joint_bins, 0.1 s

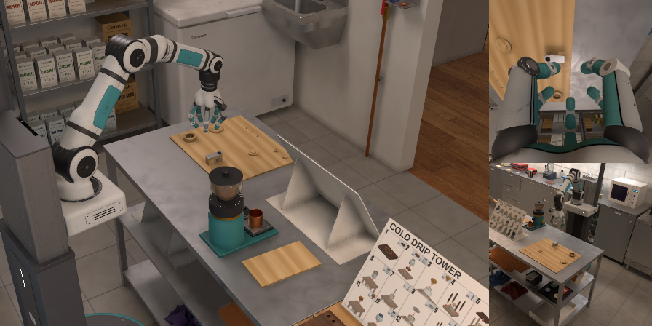R joints -11 36 82 5 64 -113, 653 140 987, -5 7 -100, -54 84 8, 62, tips 0 -39 147, 37 -12 147, 23 32 146, -23 31 147, -37 -12 147. Torso joints 662. Base. Camera -558 -1546 2146, 54 65 -54, 77 -63 1

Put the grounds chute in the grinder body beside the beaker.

127 139 117 126 130 102 100 128 128 128 128 128 128 128 128 128 128 128 128 128 128 128 128 128 128 128
